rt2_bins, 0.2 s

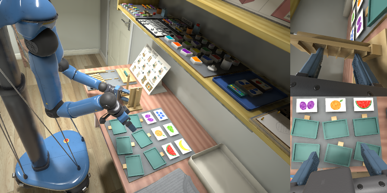R 420 -380 209, 53 0 -85, 19 -98 12, 94. L 562 -52 89, 74 -67 0, 1 0 -100, 63. Base. Camera 133 -960 954, 40 66 -64, 91 -39 17

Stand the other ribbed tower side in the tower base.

0 128 128 128 128 128 128 0 116 139 128 128 128 128 83 128 128 128
